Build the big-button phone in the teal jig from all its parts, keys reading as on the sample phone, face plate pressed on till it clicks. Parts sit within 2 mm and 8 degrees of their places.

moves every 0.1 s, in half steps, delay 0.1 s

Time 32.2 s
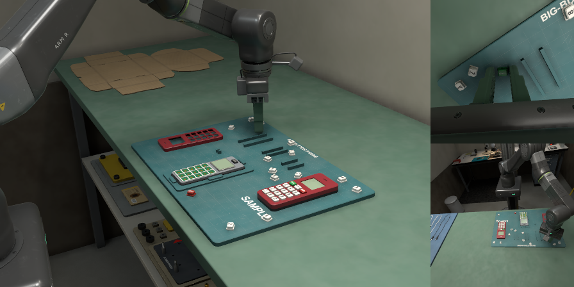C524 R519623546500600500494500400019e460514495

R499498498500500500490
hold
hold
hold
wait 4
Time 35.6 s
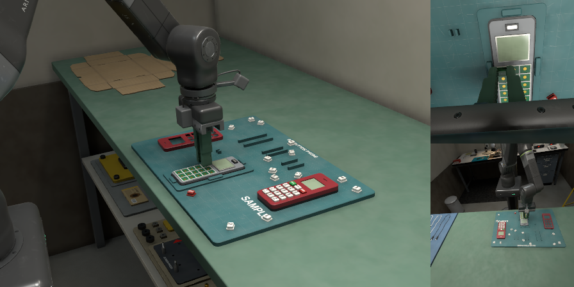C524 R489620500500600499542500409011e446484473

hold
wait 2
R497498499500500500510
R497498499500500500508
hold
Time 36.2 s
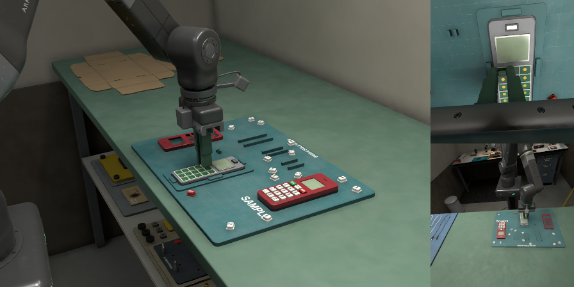C524 R489621500500600499542499409011e447484474

hold
hold
hold
R499494498
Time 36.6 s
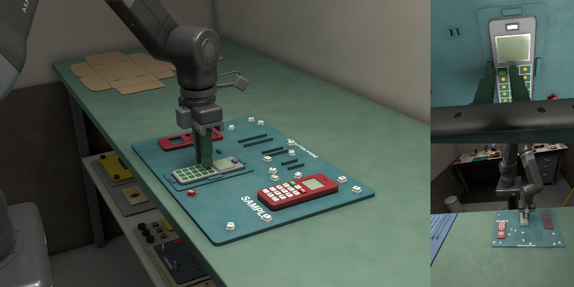C524 R489621500500600499542499409019e446484474

R499484498
R503482508502492499500
R511488526502480499500
R524496557500460500500
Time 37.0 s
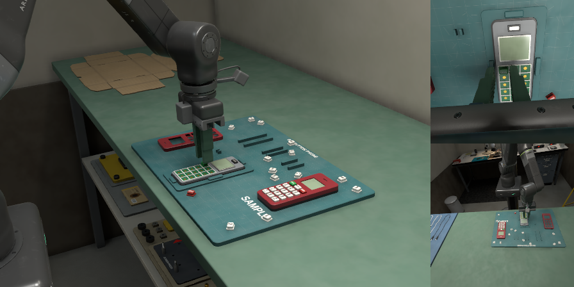C524 R489618501500600500546500411019e446483473

R541498592500436500500
R551498614500420500500
R553498619500416500500
R553498619500416500500
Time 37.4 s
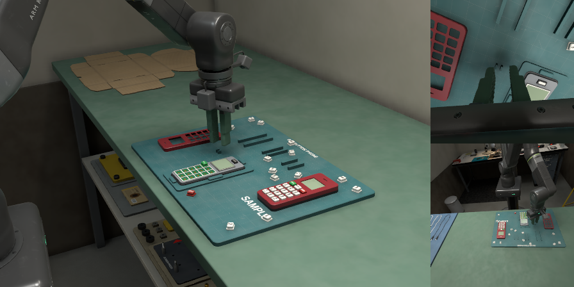C524 R499618522500600500582500443019e448490481

R552498617502416499500
R552500617502416499500
R553502619502416499500
R545506603502426499500
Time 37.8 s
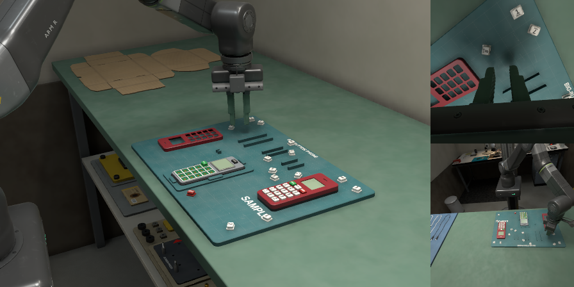C524 R510618547500600499600500501019e453505493

R532508573502446499500
R518510540502470499500
R507518514502488499500
R501518502
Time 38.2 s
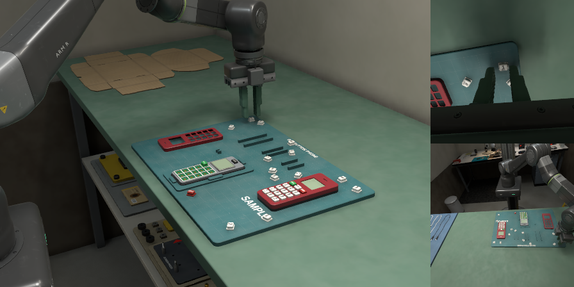C524 R516621561499600499594501535019e457521502

hold
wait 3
R499498496500500500490
hold
R499498498
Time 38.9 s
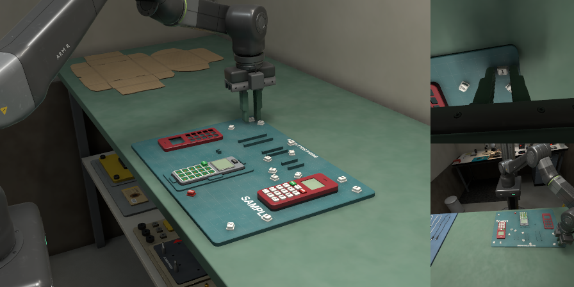C524 R516623561500600500594501535019e458523502

hold
hold
hold
R499496498502500499497
R499486498502500499507
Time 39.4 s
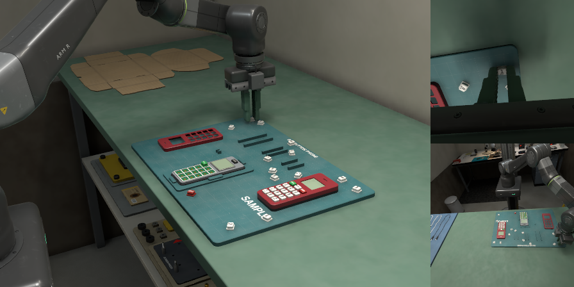C524 R516623562500600500594500535011e458523502

R498476494500502500500
R491472480500512500500
R480476462500524500500
R466482434500544500500
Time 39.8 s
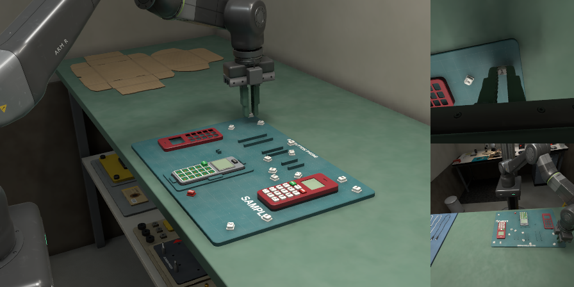C524 R515619559500600500596500530011e457519501

R455488408500560500500
R450490395500568500500
R448494395498570501500
R448498395498570501500
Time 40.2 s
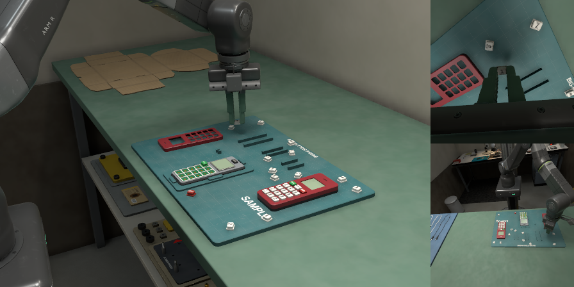C524 R506616540500600501599500486011e452503492

R448500395498570501500
R450498395500570500500
R449498397500570500500
R449500397501570502500
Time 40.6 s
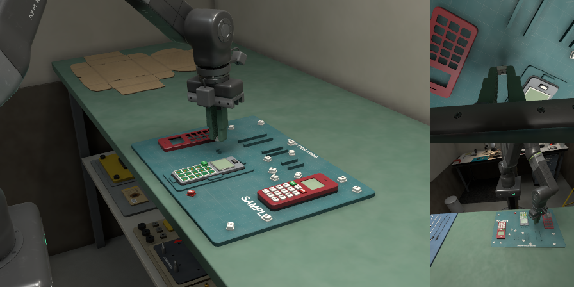C524 R495617518501600500579500439011e447490481

R452500400499566503500
R461502420498552501500
R473502448500534500500
R487502475500516500500
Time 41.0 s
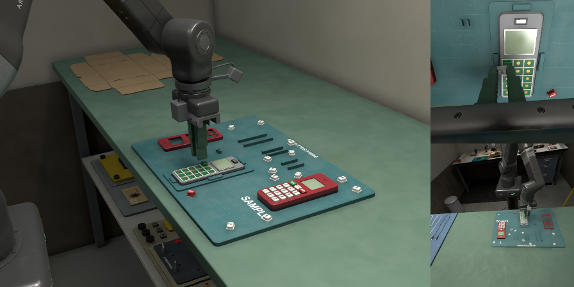C524 R486617500500600500546500411011e444482472

hold
hold
R499498498500500500500
R499500498
R499506498
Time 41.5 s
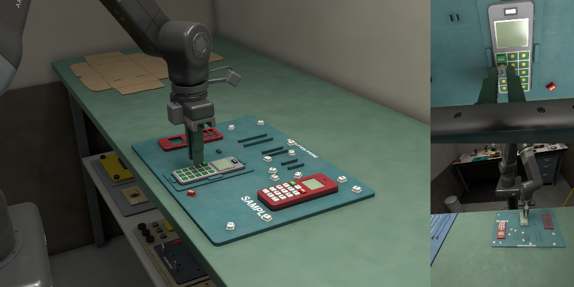C524 R485617498500600500542500409011e443481471

R499512498
R499512498
R499508498
hold
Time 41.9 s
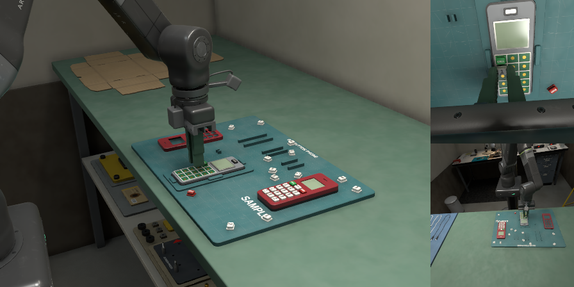C524 R485620498500600500542500409011e444482472

R497502497
hold
hold
hold
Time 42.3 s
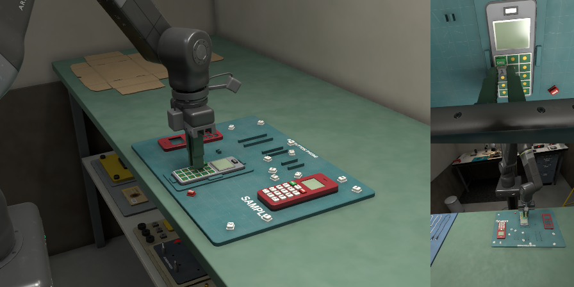C524 R485621498500600500542500409011e445482473

R499498498500500500510
R499498498500500500508
hold
hold
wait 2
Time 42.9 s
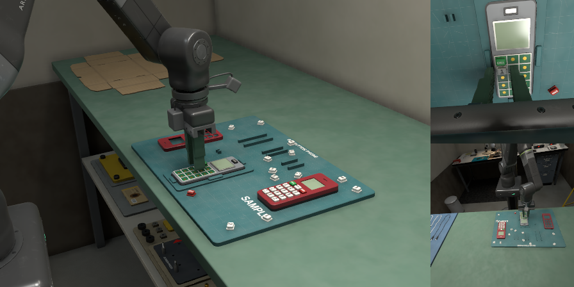C524 R485620498500600500542500409021e445482473

R499494498
R499484498
R509482497500494500500
R530488494500484500500
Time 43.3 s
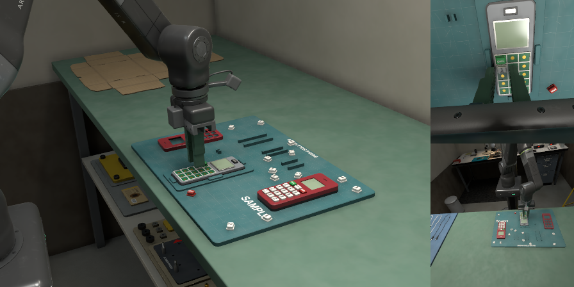C524 R485619498500600500543500410019e444482472

R562496491500468500500
R597498487500450500500
R619500483500440500500
R626502483502436499500
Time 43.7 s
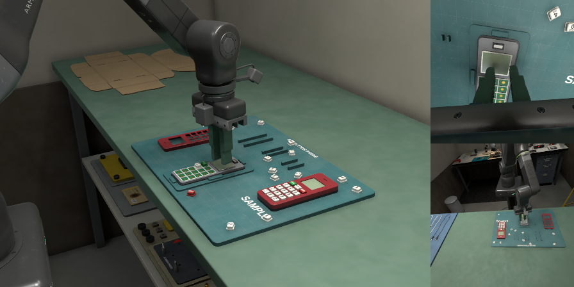C524 R501618496499600500566500425019e451484470

R607504485502444499500
R576506488499458498500
R542512492499476498500
R518520496499490498500
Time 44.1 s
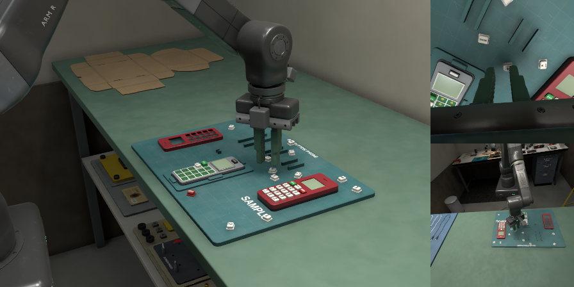C524 R521619494499600500588500453019e463492468

R504520499
R498510501
hold
R497498499
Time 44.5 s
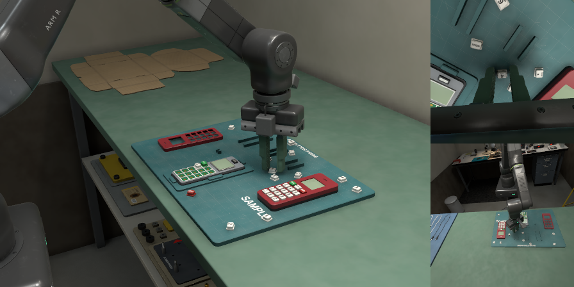C524 R523623493500600500589500455019e466495470

hold
R499498498500500500490
hold
hold
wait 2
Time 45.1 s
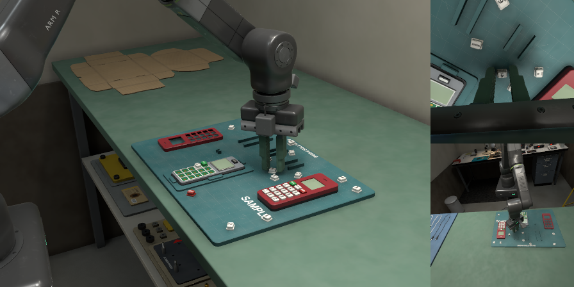C524 R523623493500600499589500455011e466495470

hold
R497492499502500499497
R497480499502500499507
R494474500500492500500
R485476501500476500500
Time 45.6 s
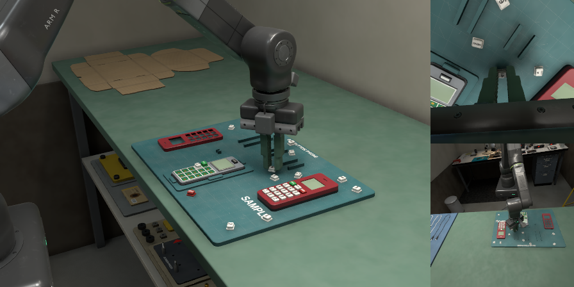C524 R522621493500600500589500455011e465493469

R473482501500452500500
R456486501500426500500
R446490502500408500500
R441496502500402500500
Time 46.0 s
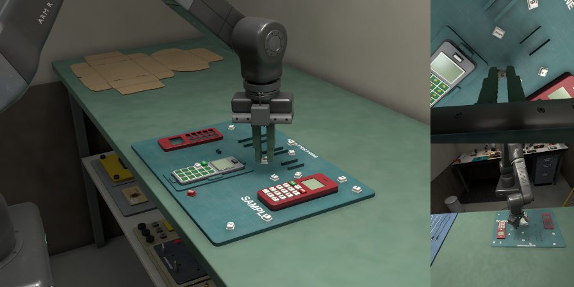C524 R517617494500600500599500488011e461489468

R444498503500402500500
R442498504500402500500
R442498504500400500500
R441500502500400500500
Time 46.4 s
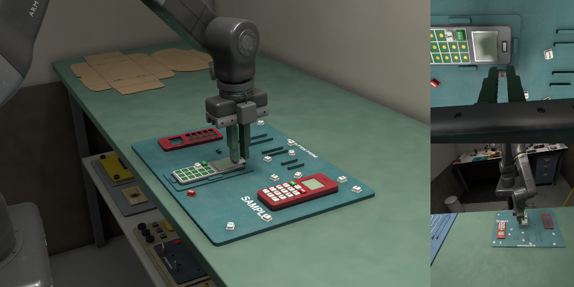C524 R505616495500600500582500557011e454485469

R444498503500402500500
R444498503500402500500
R444500503500402500500
R443500501500402500500
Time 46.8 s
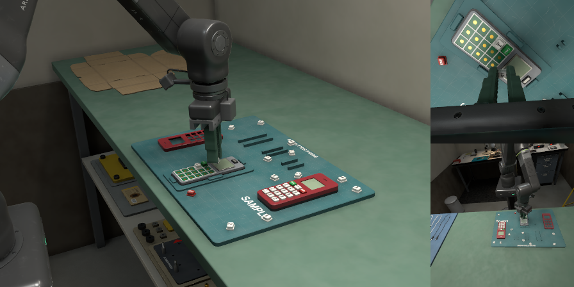C524 R493617496500600500523500597011e447482469

R449502501501414502500
R464502500501438502500
R479502501500464500500
R491500499
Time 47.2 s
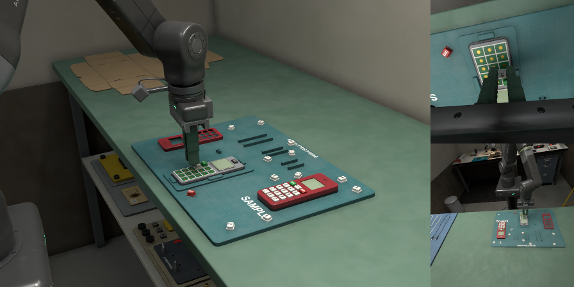C524 R483617496500600500464500593011e442480470

R497498497500496500500
hold
hold
R499508498
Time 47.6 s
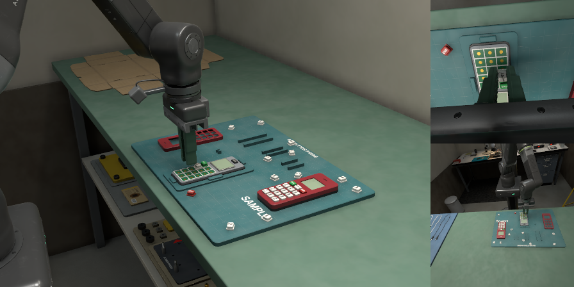C524 R482617496500600500457500590011e441479470

R500514500
R500514500
R499506498
R499504498
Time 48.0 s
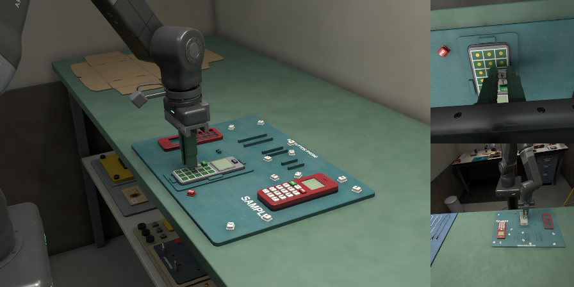C524 R482620497500600500457500590011e443481472

R499502498
hold
hold
R497500497500500500510
R497500499500500500508
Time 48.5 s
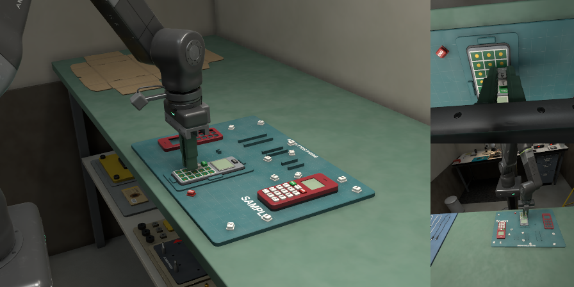C524 R482620497500600500457500590011e443481472

R499498498
hold
hold
hold
